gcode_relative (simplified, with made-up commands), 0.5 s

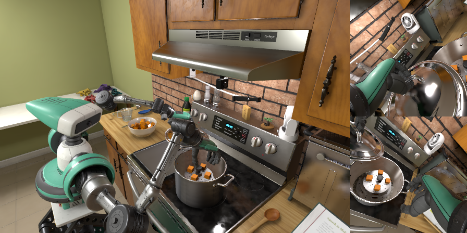R 424 -469 283, 0 1 -100, 100 -8 -1, 46, tips 15 16 124, 21 77 125, 4 77 125, -13 78 122, -28 80 109. L 583 -195 249, 26 -15 -95, -82 48 -30, 2, tips 15 -36 124, 21 -53 125, 4 -52 124, -12 -52 121, -28 -51 110. Base. Camera -38 -929 784, 53 73 -42, 80 -60 -3

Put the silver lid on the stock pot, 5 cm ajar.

T1 G91 G1 X0.0 Y0.0 Z0.0 A0.0 B0.0 C0.0 S45.8
T2 G91 G1 X-0.1 Y-0.3 Z0.0 A0.0 B0.0 C0.0 S0.0
M100 (base) -10.0 -102.8 0.1
